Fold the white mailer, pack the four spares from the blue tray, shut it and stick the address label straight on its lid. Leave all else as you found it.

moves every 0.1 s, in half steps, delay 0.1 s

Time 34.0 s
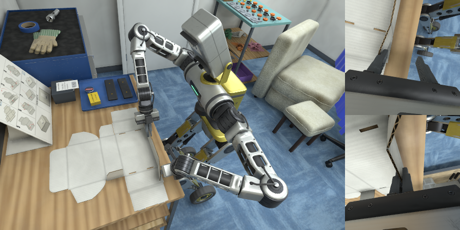C547 R491716407515590460594500535003e472625487 L516715361485591540594500535066e592658316

L437500522
L439500537500500500493
L456500547
L473500551
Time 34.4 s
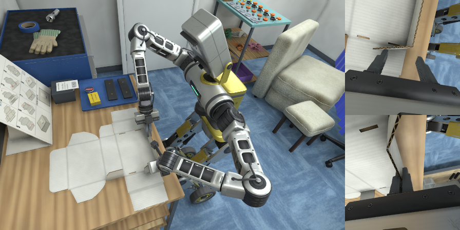C547 R491716407515590460594500535003e472625487 L502716366485591539594500535060e574651315

L487500553
L493500552500500500488
L498500546
L503500537500500500484e479484505
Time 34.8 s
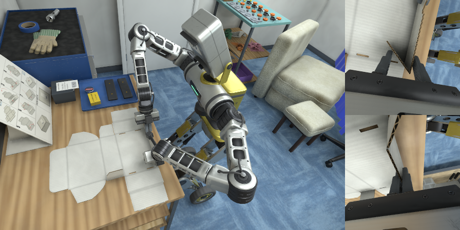C547 R491716407515590460594500535003e472625487 L498716376485591539594500535047e564648316

L505500525
L504500517
hold
hold
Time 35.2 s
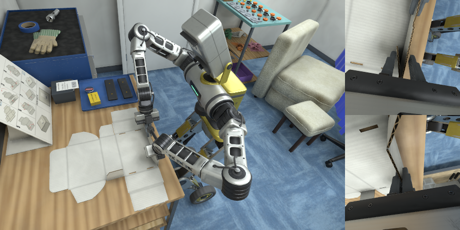C547 R491716407515590460594500535003e472625487 L499715383485591539594500535031e560646317

hold
L500500500500500500478
hold
hold
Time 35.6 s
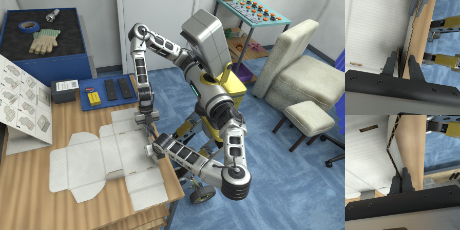C547 R491716407515590460594500535003e472625487 L499715384485591539593500535014e560646317

hold
L499494494500500500529
L496480481
L494462469502500500534
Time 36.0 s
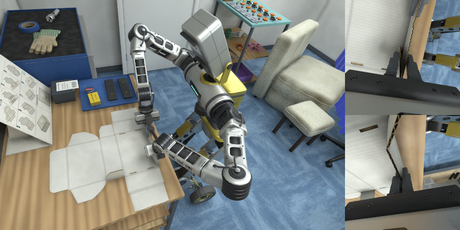C547 R491716407515590460594500535003e472625487 L499715383485591539593500536019e560646317

L497450461
L504460484
L510486532
L510524550498502500477
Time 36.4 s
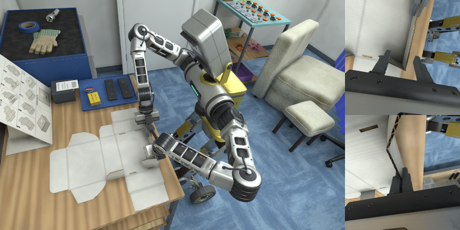C547 R491716407515590460593500536003e472625487 L499706377484590540593500536053e567646316

L504560531
L501560510e478512501
L500530502e492500501
L500506500e500498500
